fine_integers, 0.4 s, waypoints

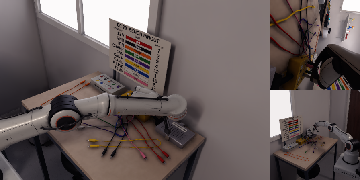R 783 -170 88, 69 52 -50, -60 80 0, 0, tips 24 56 155, 26 76 158, 9 62 97, -14 58 86, -31 57 78. Base. Camera 54 -709 778, 64 52 -57, 66 -75 6
78268,-17047,8841,-6715,20078,3938,0,2426,5573,15478,2610,7647,15764,936,6212,9681,-1394,5827,8630,-3072,5701,7811,0,0,0

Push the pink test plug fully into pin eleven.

78107,-16823,7281,-6688,20004,3979,0,2677,6927,14752,2951,6184,14904,925,6202,9664,-1405,5841,8610,-3017,5683,7813,-29,13,0
